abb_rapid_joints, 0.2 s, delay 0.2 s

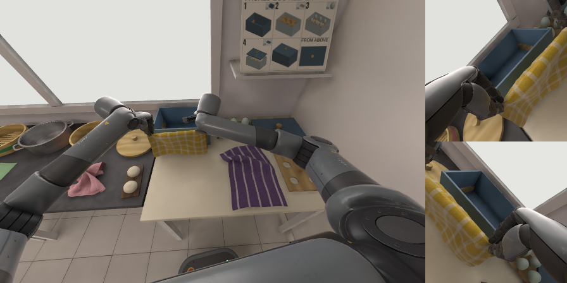R joints 51 40 -55 101 33 -76 59, 640 -65 984, -1 -1 -100, 99 11 -1, 0, tips 16 34 124, 24 50 125, 6 50 125, -14 42 56. L joints 42 47 -38 96 50 -65 22, 671 175 986, -1 0 -100, -92 39 0, 0, tips 16 -34 124, 24 -49 125, 6 -50 124, -14 -43 56. Torso joints 704. Base. Camera 129 -17 1457, 66 -14 -74, -20 -98 0
T_ROB_R: MoveAbsJ [51.3,40.1,-55.2,101.0,33.5,-75.7,58.6], vmax, fine, tool0;
T_ROB_R: g_MoveTo 0.0;
T_ROB_R: Set_thumb [15.8,34.4,123.9];
T_ROB_R: Set_index [23.8,50.3,124.8];
T_ROB_R: Set_middle [5.6,50.4,124.8];
T_ROB_R: Set_ring [-13.5,42.5,56.3];
T_ROB_L: MoveAbsJ [42.4,47.2,-38.5,96.0,50.3,-65.3,21.7], vmax, fine, tool0;
T_ROB_L: g_MoveTo 0.0;
T_ROB_L: Set_thumb [16.1,-34.2,124.1];
T_ROB_L: Set_index [23.7,-49.2,124.5];
T_ROB_L: Set_middle [5.6,-49.6,123.9];
T_ROB_L: Set_ring [-13.6,-42.8,56.4];
Set_torso [703.9];
Set_base [0.0,0.0,0.0];

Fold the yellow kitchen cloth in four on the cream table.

T_ROB_R: MoveAbsJ [44.6,41.7,-57.6,109.6,27.1,-77.2,64.1], vmax, fine, tool0;
T_ROB_R: Set_thumb [17.8,50.1,119.1];
T_ROB_R: Set_index [22.7,42.4,121.6];
T_ROB_R: Set_middle [5.6,44.0,120.8];
T_ROB_R: Set_ring [-13.4,42.5,56.2];
T_ROB_L: MoveAbsJ [32.3,52.0,-38.0,106.8,46.0,-62.7,26.0], vmax, fine, tool0;
T_ROB_L: Set_thumb [18.2,-51.0,118.7];
T_ROB_L: Set_index [22.7,-40.9,121.7];
T_ROB_L: Set_middle [5.6,-45.5,121.7];
T_ROB_L: Set_ring [-13.4,-42.5,56.6];
